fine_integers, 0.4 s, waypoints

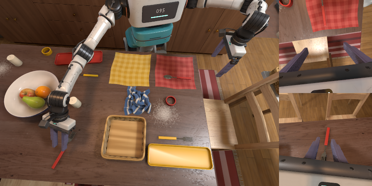R 684 -640 77, 57 -37 -74, -54 -84 0, 40. L 472 248 178, 0 0 -100, -96 29 0, 128. Base. Camera 806 -286 754, -41 12 -90, 24 97 2
68352,-63955,7744,26397,-7839,10247,4006,47224,24845,17787,18654,-25246,0,12800,0,0,0

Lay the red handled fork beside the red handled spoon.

70209,-66023,3980,26035,-8317,10264,4006,47230,24867,17770,18649,-25236,-1,12800,1,0,4
